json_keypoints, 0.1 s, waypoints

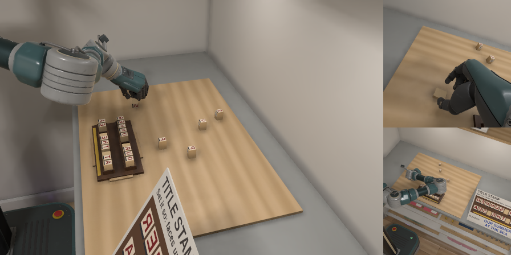R 496 -7 53, 6 33 -94, 98 -21 -1, 21, tips 15 22 124, 15 72 126, 6 43 74, -10 40 66, -22 39 60. Base. Camera 390 -1030 643, 23 78 -58, 96 -27 1
{"arm": {"points": [488.3, -46.6, 166.2, 475.6, -2.5, 53.4, 515.7, -11.0, 53.0], "thumb": [14.9, 21.9, 124.4], "index": [15.2, 72.4, 125.9], "middle": [6.4, 43.4, 73.7], "ring": [-9.8, 40.1, 66.0], "little": [-21.6, 39.3, 59.6]}, "base": [0.0, 0.0, 0.000]}

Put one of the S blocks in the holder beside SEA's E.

{"arm": {"points": [487.7, -46.1, 162.6, 474.7, -2.3, 49.8, 515.0, -10.4, 49.5], "thumb": [14.9, 21.7, 124.4], "index": [15.1, 72.1, 125.9], "middle": [6.3, 43.5, 73.9], "ring": [-9.9, 40.2, 65.3], "little": [-21.4, 39.3, 59.7]}, "base": [-0.1, -0.5, 0.000]}
